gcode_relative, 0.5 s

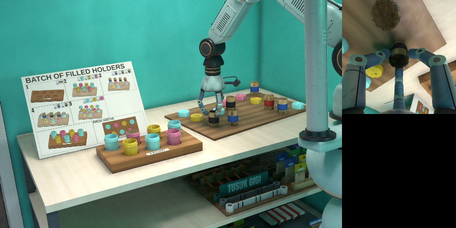R 508 157 72, 1 0 -100, -42 91 0, 38, tips 0 -27 147, 24 14 148, -23 13 147. Base. Camera -816 958 602, 86 -40 -33, -44 -90 -5

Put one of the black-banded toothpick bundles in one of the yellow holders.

G91 G1 X0.0 Y0.0 Z7.2 A0.0 B0.0 C0.0 S20.5
M100 (thumb) 0.0 12.2 -4.9
M100 (index) -14.3 -8.4 -8.0
M100 (middle) 14.3 -8.5 -8.2
